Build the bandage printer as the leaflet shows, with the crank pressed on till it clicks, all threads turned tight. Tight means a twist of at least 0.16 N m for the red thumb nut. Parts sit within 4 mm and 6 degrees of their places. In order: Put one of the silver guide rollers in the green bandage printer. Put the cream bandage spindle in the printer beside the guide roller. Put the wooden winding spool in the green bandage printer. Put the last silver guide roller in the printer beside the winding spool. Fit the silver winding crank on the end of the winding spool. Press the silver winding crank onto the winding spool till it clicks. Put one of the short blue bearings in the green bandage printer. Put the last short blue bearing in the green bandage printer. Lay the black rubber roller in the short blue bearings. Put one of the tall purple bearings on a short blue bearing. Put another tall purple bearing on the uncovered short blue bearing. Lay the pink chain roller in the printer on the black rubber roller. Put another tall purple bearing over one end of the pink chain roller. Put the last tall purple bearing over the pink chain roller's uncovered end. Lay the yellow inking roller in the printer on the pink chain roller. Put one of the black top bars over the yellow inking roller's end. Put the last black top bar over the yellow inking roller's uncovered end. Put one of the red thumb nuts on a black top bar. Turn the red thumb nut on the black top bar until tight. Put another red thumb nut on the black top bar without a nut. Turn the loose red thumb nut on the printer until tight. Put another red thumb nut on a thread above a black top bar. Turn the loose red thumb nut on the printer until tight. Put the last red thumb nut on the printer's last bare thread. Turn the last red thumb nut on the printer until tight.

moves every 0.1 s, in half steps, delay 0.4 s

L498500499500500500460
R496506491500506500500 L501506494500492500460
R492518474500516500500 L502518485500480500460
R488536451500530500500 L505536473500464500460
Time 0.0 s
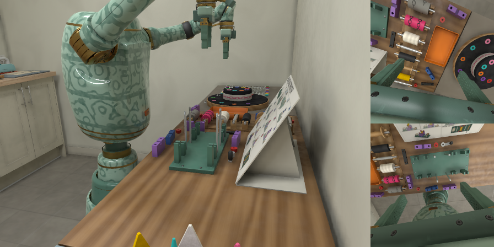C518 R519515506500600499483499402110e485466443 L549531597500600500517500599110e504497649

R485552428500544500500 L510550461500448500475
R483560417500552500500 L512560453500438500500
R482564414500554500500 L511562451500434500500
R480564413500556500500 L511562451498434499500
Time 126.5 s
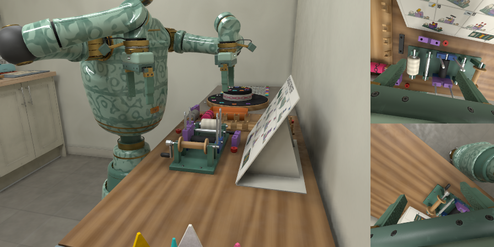C518 R468546443500600500445500583110e400506423 L542554507503600500467501406102e551518574

L504590500e466572502
L500566500
L498536499
hold
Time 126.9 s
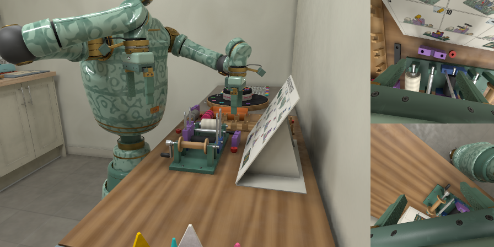C518 R468546443500600500445500583110e400506423 L549573508501600501466501406102e547538578

L497500498500500500500
hold
hold
L499516502
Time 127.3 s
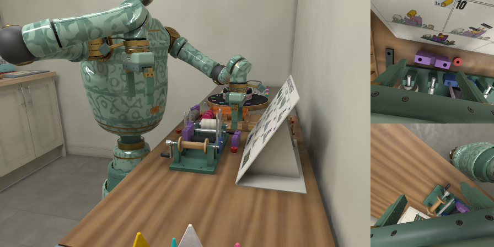C518 R468546443500600500445500583110e401506423 L550588508501600500466501406102e542549578

L499534502
L497544501
L497546501
L499540502
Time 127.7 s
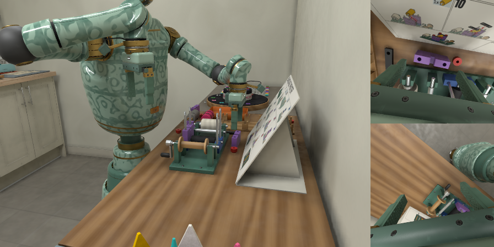C518 R468546443500600500445500583110e401506423 L549588508501600501466501406102e542549578

L499530502
L500514500
L500504500
hold
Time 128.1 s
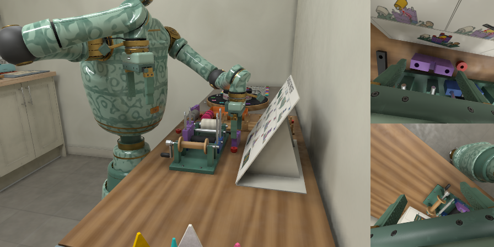C518 R468546443500600500445500583110e401506423 L549596508501600501466501406102e538554578

hold
L499498502500500500480
hold
hold
hold
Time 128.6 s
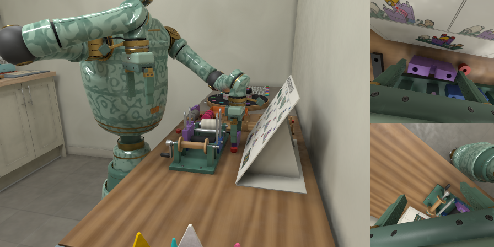C518 R468546443500600500445500583110e401506423 L549600508501600501466501406102e537556579

L500488500
L500466500500500500492
L500438500
L498412499
L495398497e535440489
